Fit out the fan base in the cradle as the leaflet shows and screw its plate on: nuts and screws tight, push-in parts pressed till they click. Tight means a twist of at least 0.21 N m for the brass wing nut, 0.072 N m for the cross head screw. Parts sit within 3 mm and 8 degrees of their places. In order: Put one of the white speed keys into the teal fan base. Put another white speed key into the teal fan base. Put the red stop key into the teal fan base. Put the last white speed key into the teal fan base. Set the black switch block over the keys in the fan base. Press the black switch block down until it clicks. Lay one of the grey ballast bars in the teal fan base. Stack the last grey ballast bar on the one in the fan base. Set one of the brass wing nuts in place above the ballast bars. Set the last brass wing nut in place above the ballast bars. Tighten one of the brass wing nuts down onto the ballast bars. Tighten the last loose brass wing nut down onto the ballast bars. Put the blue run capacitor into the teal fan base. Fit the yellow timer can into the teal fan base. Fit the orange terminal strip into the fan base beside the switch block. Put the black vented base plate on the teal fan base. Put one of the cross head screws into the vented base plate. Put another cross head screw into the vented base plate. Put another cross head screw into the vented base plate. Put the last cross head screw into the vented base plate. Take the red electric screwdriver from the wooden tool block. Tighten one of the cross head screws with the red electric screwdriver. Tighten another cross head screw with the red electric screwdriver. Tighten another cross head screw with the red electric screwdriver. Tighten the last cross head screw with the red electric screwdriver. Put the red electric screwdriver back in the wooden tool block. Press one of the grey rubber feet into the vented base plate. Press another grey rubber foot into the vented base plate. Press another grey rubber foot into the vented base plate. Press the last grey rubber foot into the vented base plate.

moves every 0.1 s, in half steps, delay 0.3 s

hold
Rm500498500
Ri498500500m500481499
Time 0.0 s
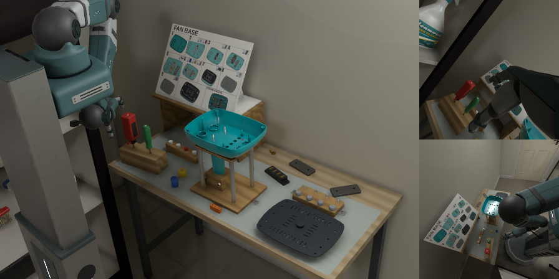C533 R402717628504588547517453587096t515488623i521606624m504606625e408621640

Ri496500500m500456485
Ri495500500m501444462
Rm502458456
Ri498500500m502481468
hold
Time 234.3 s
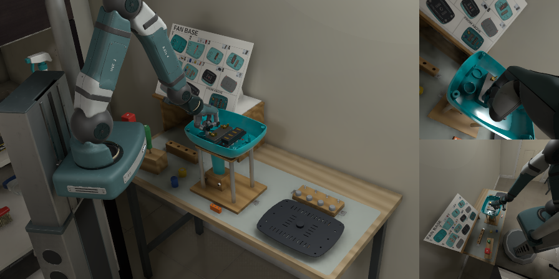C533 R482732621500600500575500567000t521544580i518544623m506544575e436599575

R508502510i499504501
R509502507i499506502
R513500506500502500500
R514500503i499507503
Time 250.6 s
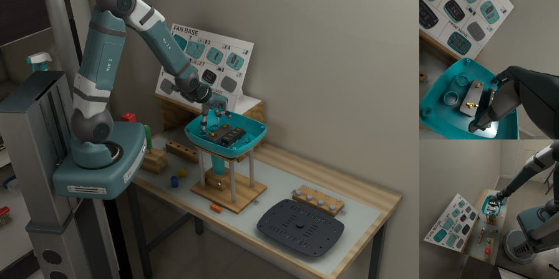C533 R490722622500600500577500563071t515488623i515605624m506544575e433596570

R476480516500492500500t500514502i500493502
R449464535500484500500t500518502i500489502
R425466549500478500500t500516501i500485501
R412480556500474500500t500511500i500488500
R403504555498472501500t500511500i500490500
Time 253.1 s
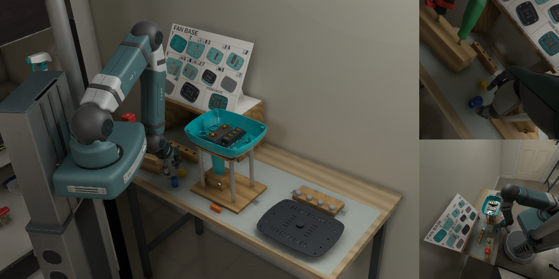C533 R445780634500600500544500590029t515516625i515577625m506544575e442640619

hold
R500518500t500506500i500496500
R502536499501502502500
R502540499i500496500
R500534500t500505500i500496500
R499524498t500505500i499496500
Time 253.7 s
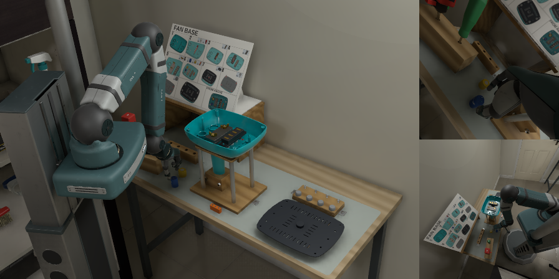C533 R445784634500600500545500589024t515520625i516574625m506544575e442644620

R499516498t500505500
R500508500500500500500t500505500i500496500
R500502500t500505500i500496500
Rt500505500i500496500
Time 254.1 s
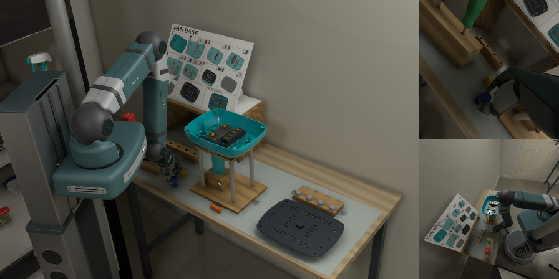C533 R445789634500600500545500589017t515525625i515570625m506544575e443650622

Rt500501500i499500500
Rt500507497i501493498m500500499
Rt501515495i502485496m500500497
Rt501520493i503479494
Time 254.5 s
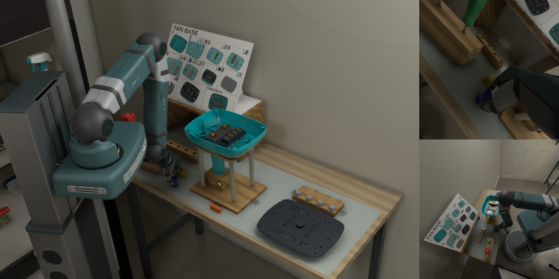C533 R445790634500600500545500589012t515529625i515568626m506544575e443651622

Ri503480494m500500497
Rm500500497
Rt502520494m500500497
Rm500500497
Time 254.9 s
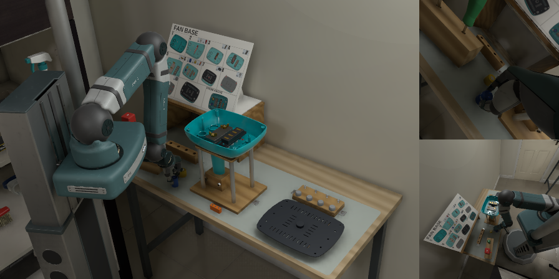C533 R445790634500600500545500589010t515530624i515566625m506544572e443651622

hold
Rm500500497
R500494500
R500464504m500500497
R498430507500498500500
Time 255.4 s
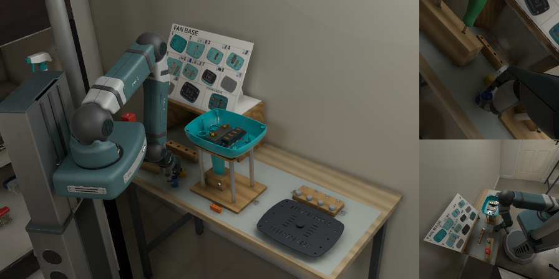C533 R445790634500600500545500589010t515531624i515566625m506544568e443651622

R498404511m500501497
R500392517498498501500
R504388520
R507388519
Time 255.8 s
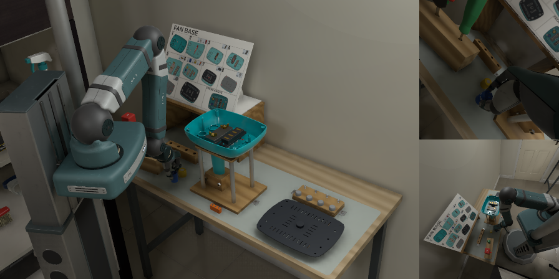C533 R445782635500600500545500589010t515531624i515566625m506544565e442643620

R511388517498500501500
R515388516496502501500
R520388512496504501500
R526390505496506501500
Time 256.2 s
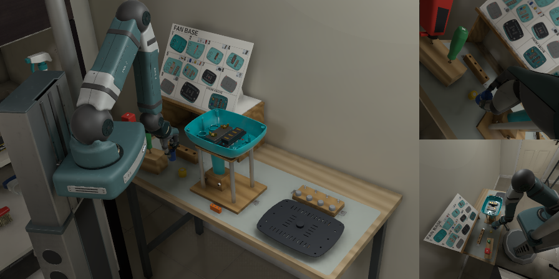C533 R446759639499600500544501590010t515531624i515566625m506545563e435618607

R534392500496508501500
R541394495496510501500
R554404483496514501500
R569418473496518501500
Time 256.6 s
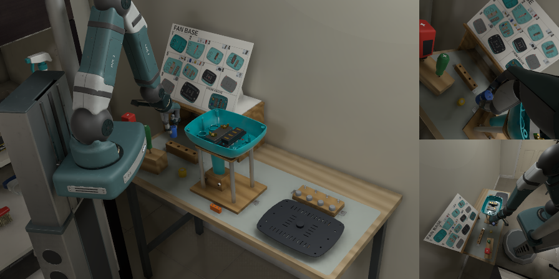C533 R450735641498600498546503589010t515531624i515566625m506545563e426600586

R586448462496524501500
R594484455496526501500
R579534460498522501500
R555572470500514500500
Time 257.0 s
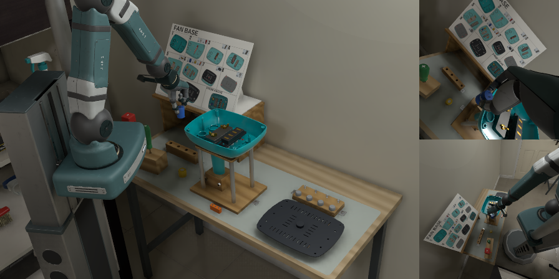C533 R460715638497600496555505583010t515531624i515566625m506545563e419592568

R529582482500508500500
R512570491
R504542494
hold
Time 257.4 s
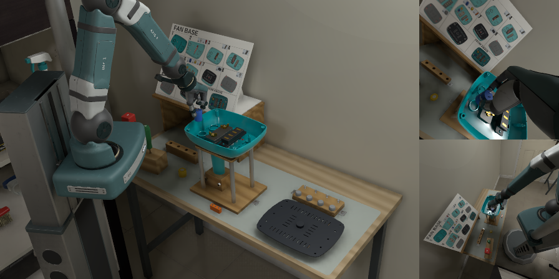C533 R475719631495600495567507574010t515531624i515566625m506545563e426594571

hold
hold
hold
hold
